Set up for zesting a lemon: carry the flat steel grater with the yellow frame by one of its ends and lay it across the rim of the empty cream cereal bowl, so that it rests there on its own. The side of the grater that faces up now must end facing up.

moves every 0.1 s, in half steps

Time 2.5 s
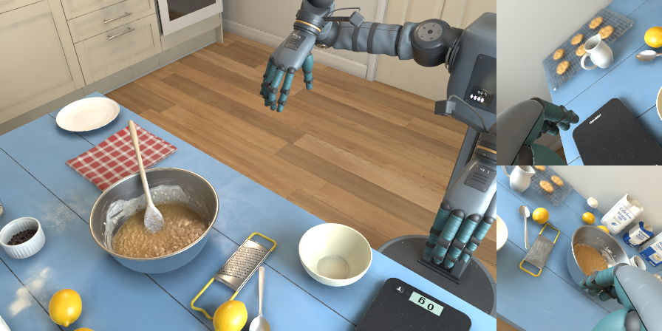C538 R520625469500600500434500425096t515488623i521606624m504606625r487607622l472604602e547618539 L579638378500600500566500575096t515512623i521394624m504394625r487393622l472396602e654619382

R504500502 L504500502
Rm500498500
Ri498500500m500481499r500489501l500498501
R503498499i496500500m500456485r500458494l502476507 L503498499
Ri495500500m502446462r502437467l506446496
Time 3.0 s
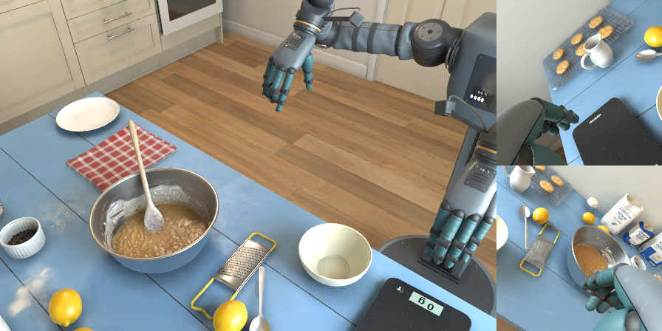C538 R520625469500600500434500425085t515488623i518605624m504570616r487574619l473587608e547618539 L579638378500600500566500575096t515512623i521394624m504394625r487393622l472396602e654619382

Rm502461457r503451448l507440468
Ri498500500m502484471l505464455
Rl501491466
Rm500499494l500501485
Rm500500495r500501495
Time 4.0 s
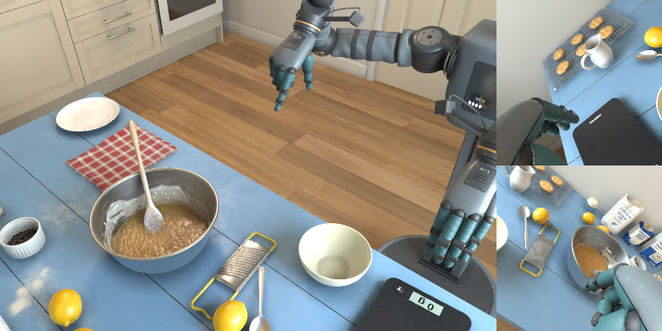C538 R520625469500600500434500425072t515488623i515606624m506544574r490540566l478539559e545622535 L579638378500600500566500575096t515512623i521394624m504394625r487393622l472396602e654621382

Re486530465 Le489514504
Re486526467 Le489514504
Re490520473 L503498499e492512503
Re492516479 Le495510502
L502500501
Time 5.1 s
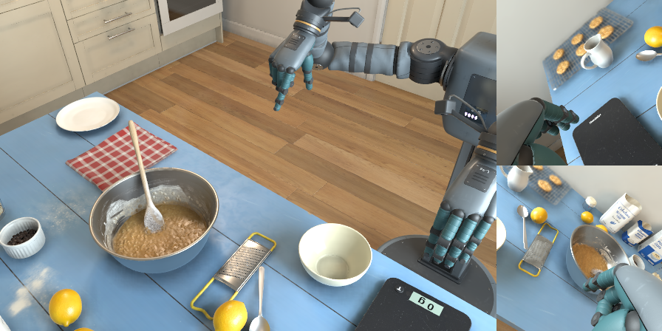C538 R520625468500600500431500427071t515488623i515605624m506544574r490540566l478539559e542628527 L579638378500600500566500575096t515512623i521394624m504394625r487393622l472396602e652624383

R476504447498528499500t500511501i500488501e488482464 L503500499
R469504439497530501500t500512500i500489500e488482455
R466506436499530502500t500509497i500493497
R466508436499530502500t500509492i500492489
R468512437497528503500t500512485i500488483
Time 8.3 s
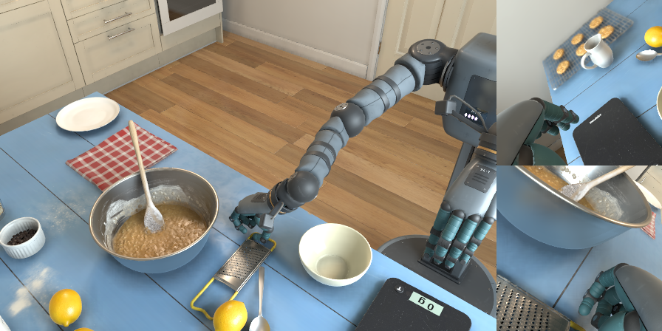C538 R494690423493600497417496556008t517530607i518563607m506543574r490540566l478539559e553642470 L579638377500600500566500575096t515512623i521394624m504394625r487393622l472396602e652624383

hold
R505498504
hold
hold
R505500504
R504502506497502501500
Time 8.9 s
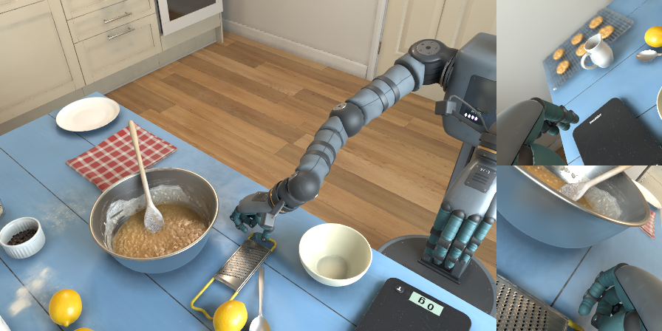C538 R495690423493600496417496556008t517530607i518563607m506543574r490540566l478539559e553643471 L579638377500600500566500575096t515512623i521394624m504394625r487393622l472396602e652624383

R502506505
R502508505
R503508503
R503510503
R504510502
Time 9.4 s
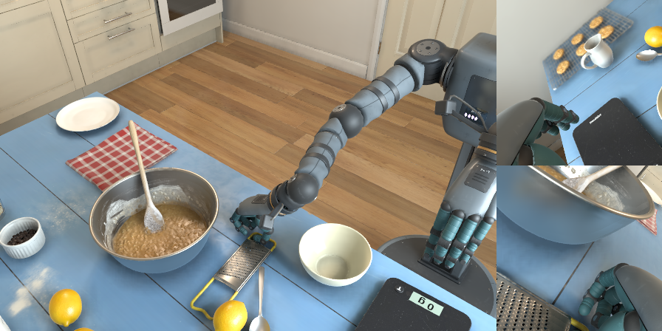C538 R494693424493600496418497556008t517530607i518563607m506543574r490540566l478539559e553644471 L579638377500600500566500575096t515512623i521394624m504394625r487393622l472396602e652624383

R504508502
R504508502
R503514503
R503498503
hold
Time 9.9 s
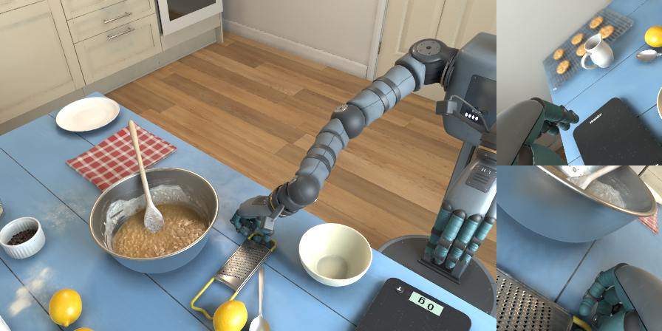C538 R495693423493600495417497556008t517531606i518563607m506543574r490540566l478539559e553644471 L579638377500600500566500575096t515512623i521394624m504394625r487393622l472396602e652624383

Rt501499501
hold
hold
hold
Rt500504500i500496500
Rt500505500
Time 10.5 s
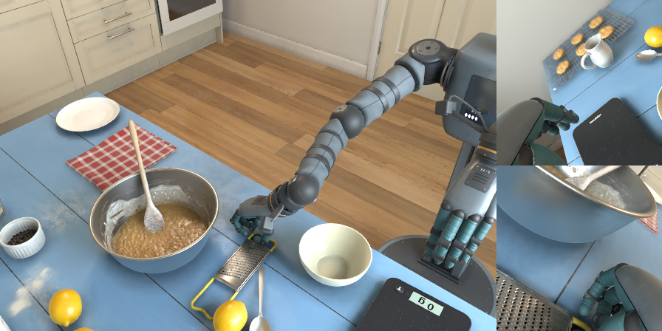C538 R495693423493600496417497556007t518531606i518562607m506543574r490540566l478539559e553644471 L579638378500600500566500575096t515512623i521394624m504394625r487393622l472396602e651624383

Ri501496500
Ri501495500
Rt500501500
Rt500501500i500495500
Rt500502500i500495500
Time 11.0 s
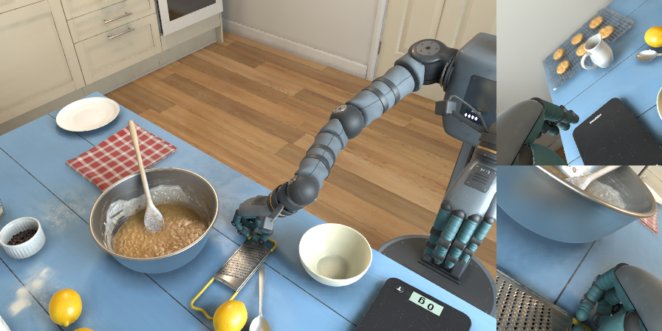C538 R494693423493600496417497556000t518536606i519555608m506543574r490540566l478539559e553644471 L579638377500600500566500575096t515512623i521394624m504394625r487393622l472396602e652624383

Rt500503500i500495500
Rt500501499i500498499
Rt500502498i501497498m500500499r500500499l501501499
Rt500504498i501496498m500500498r500500498
Rl500500498
Rr500501498
Rm500500499l500500499
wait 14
R505496504
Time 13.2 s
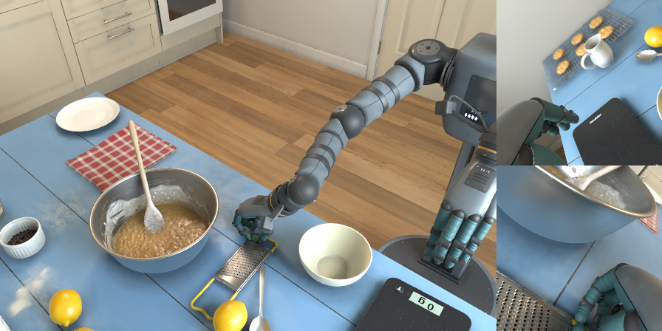C538 R494693423493600496418497556000t518537606i519553608m506543571r490541563l479539557e553644471 L579638378500600500566500575096t515512623i521394624m504394625r487393622l472396602e652624383

R505494504
Rt501504498i501495497
hold
Rt501506497i501494496m500500499r500500499l500500499
hold
Rt501507497i501493496m500500498
hold
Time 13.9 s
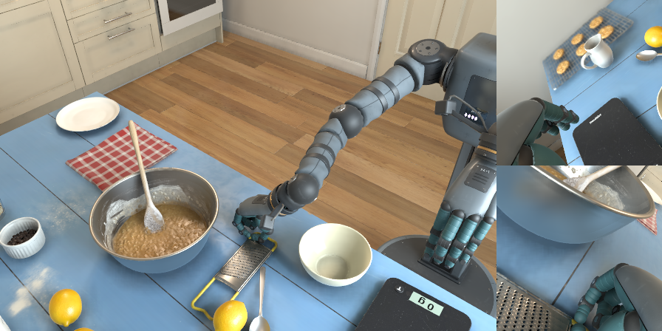C538 R495693424493600496418497556000t518537606i520553608m506543570r490541562l478539556e553644471 L579638378500600500566500575096t515512623i521394624m504394625r487393622l472396602e652624383

Rt501508496i501492495r500500499
Rt501509495i501491494l500501499
R504498502
Rt501511494i501490493m500500499r500500499
hold
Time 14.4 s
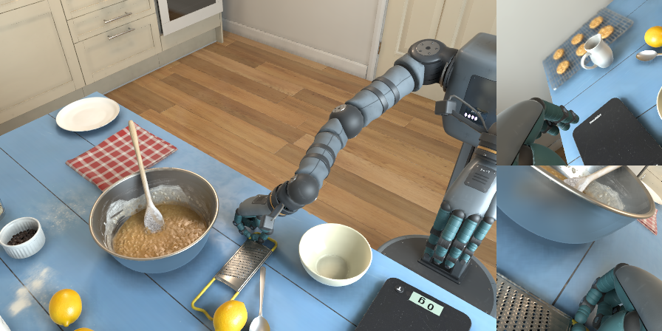C538 R495693423493600496418497556000t518538606i519553608m506543569r490541561l478540555e553644471 L579638377500600500566500575096t515512623i521394624m504394625r487393622l472396602e652624383

Ri502489492
Rt502512494i501488492r500501499l501500499
hold
Rt503513493i503487491m500501499
hold
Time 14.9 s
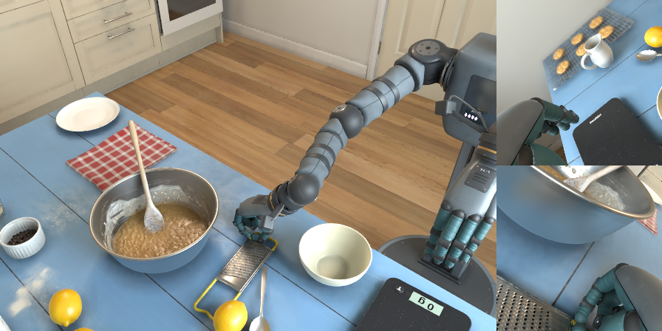C538 R495693423493600496417497556000t517538606i519553609m506544568r490542560l479540554e553644471 L579638377500600500566500575096t515512623i521394624m504394625r487393622l472396602e652624383

R503498503t503514492i504486490r499500499
hold
Rt503515491i504485489m500500499l500500499
hold
Rt503516490i504484488m500500499r500501499
hold
Rt503517489i504483487m500500499
hold
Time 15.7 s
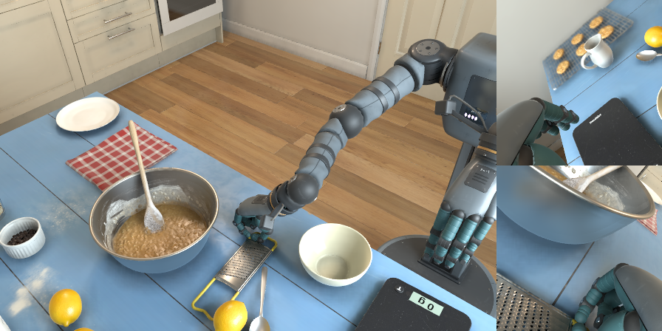C538 R494693423493600496417496556000t518538606i519553608m506544566r490542559l478540553e553644471 L579638378500600500566500575096t515512623i521394624m504394625r487393622l472396602e652624383

R503492503t503519489i504482486r500500499l500501499
R503484503
R506466505497500503500t503519487i504481484m500500499
R510444511491500505500
R511428518488500508500t504520486i505480483r500501499
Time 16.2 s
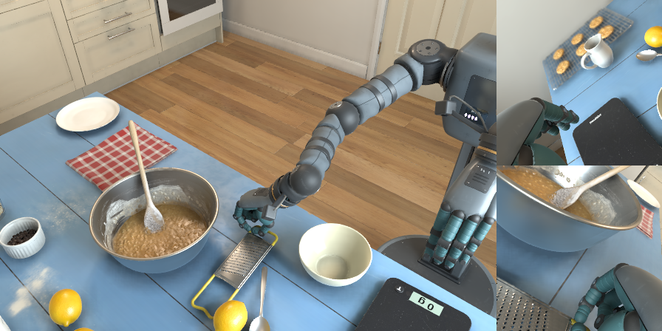C538 R495686424491599493417497556000t518538606i519553609m506544565r490542558l478541553e550643475 L579638377500600500566500575096t515512623i521394624m504394625r487393622l472396602e652624383

R513422519487500509500
R512430517488500508500t504521485i505479482m500500499l500500499
R511444514490500507500
R507464508494500504500t504522484r500500499
Rt504523484i506478481
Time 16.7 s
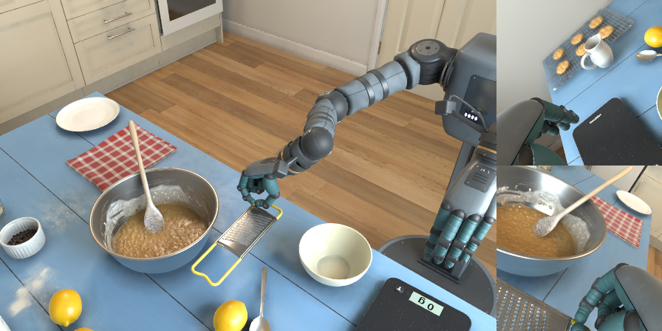C538 R497669428484597483418497557000t518538606i519553609m506544564r490543557l478541552e545642484 L579638378500600500566500575096t515512623i521394624m504394625r487393622l472396602e652624383

hold
hold
R504498502
Rt504523483i506478480m500501499
R508496502
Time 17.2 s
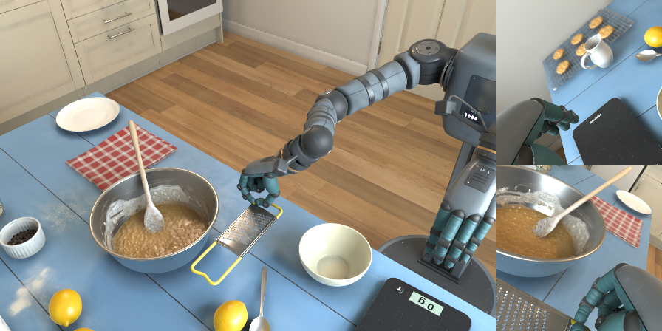C538 R497669427485597483418497557000t518538607i519553609m506545563r490543557l478541552e545642484 L579638378500600500566500575096t515512623i521394624m504394625r487393622l472396602e652624383

R527490499498494499500
R552484498497488497500e496502514
R577482496497484497500e493496515
R591484494497484497500e488474516
R598490493497484497500e484454519
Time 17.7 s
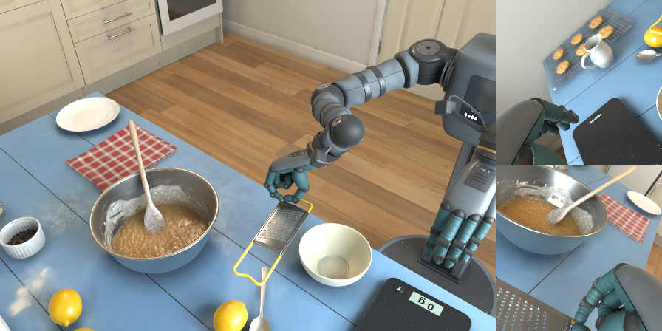C538 R515666426489597479411500546000t518538607i519553609m506545563r490543557l478541552e544640488 L579638378500600500566500575096t515512623i521394624m504394625r487393622l472396602e652624383

R599496495498486495500e488450512
R597504496498486495500e495456497
R590514495498486495500e498470495
R568530496498486495500e499482497
R541540497498486495500e498490504
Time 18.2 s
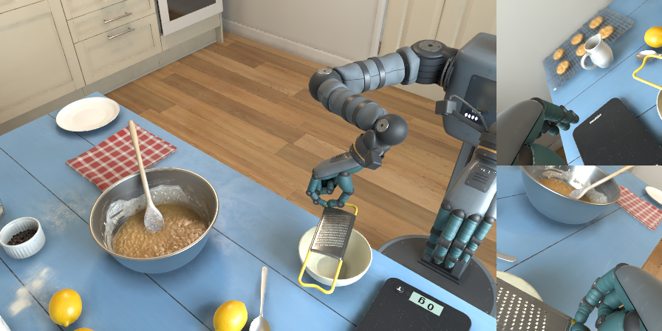C538 R537670424495597477406503534000t518538607i519553609m506545563r490543557l478541552e542630489 L579638378500600500566500575096t515512623i521394624m504394625r487393622l472396602e651624383

R518536499e498494504
R506526501e499498502
R502516501
R501510503
hold
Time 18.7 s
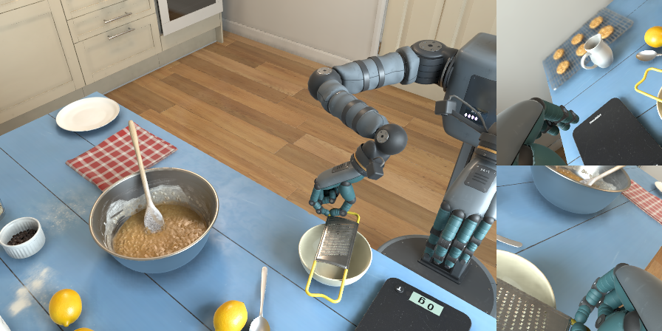C538 R539676424497597477405505532000t518538607i519553609m506545563r490543557l478541552e541630490 L579638378500600500566500575096t515512623i521394624m504394625r487393622l472396602e651624383

hold
hold
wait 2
R501500498
hold
hold
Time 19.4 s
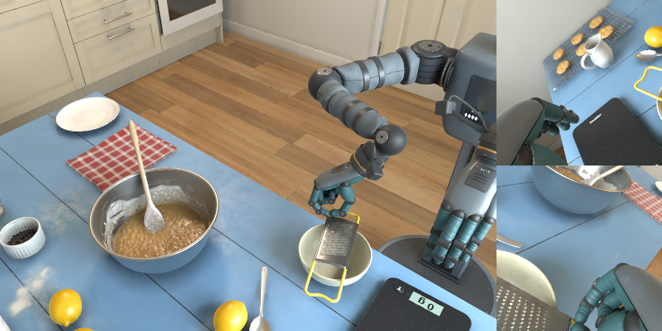C538 R538676424497597476405505532000t518538606i519553609m506545563r490543556l478541551e542630490 L579638377500600500566500575096t515512623i521394624m504394625r487393622l472396602e651624383

Rt504522484i506478481r500500499l500500499
Rt502511493i503488492
Rt500499500i500499500r500500501l500500501
Ri500501500r500500501l500500501
Rt500498500i500502500
Rt500498500i500503500
Rt500497500i500504500
Rt500491500i499510500m500499505r500499502l501500501
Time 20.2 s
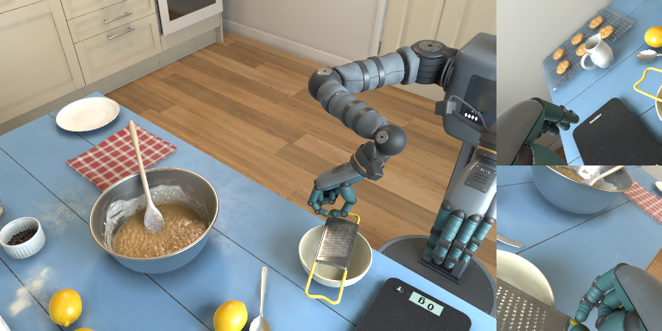C538 R539676424497597476405505532001t518535607i519556609m506545563r490543557l477541552e541630490 L579638377500600500566500575096t515512623i521394624m504394625r487393622l472396602e651624383

Rt500493500i499508499m500499506r500500504l501498505
Rt500497500m500500506r500500504l501499504
Rm500500506r500499503l500500502
R501488503m500499505r500499502l500500502
R502474505r500500502e497470501
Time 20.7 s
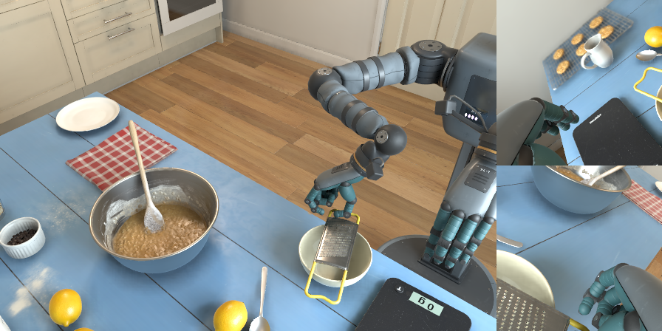C538 R538676424497597476405505532010t518529607i518564608m506544573r490541562l478540556e541630490 L579638377500600500566500575096t515512623i521394624m504394625r487393622l472396602e651624383

R500454509r500500502e497450507 Le499502502
R494434517m500500501r500500502l500500502e499440513
R488428530e498434532
R483434545r500499501l501500501e500440544
R478444556r500499501e499458559
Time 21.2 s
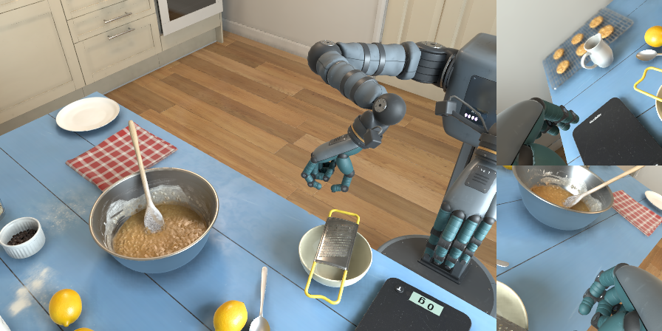C538 R536660431497597476405505532009t518530607i518564608m506543574r490541565l478540559e541614498 L579638377500600500566500575096t515512623i521394624m504394625r487393622l472396602e652624383

R474452561r500499501l501499501
R474462561
R476470557
R484480539
R494492517
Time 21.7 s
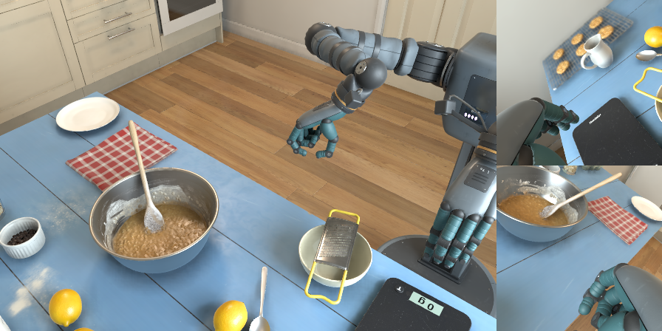C538 R529650445497597476405505532009t518530607i518564608m506543574r490540566l479539560e541611514 L579638378500600500566500575096t515512623i521394624m504394625r487393622l472396602e652624383

hold
hold
hold
hold
hold
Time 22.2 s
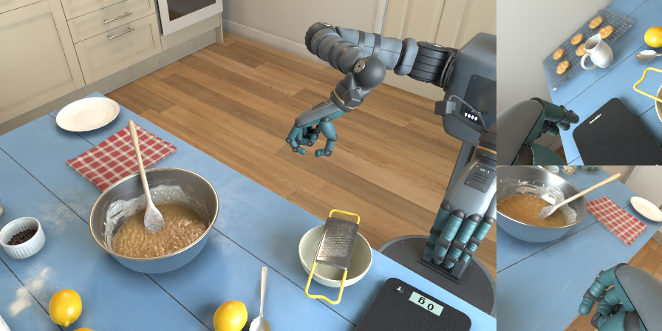C538 R529650446497597476405505532009t518530607i518564608m506543574r490540566l479539560e541612514 L579638378500600500566500575096t515512623i521394624m504394625r487393622l472396602e652624383

hold
hold
hold
hold
hold
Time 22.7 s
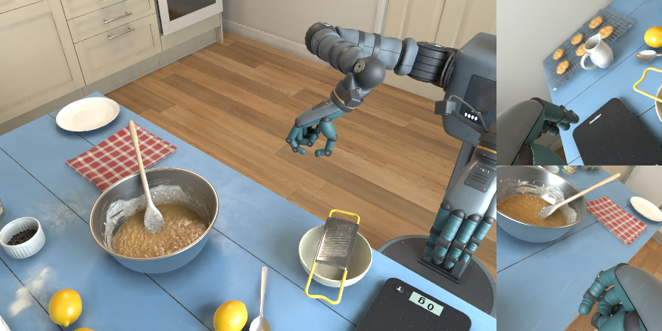C538 R529650446497597476405505532009t518530607i518564608m506543574r490540566l479539560e541612514 L579638378500600500566500575096t515512623i521394624m504394625r487393622l472396602e652624383

done
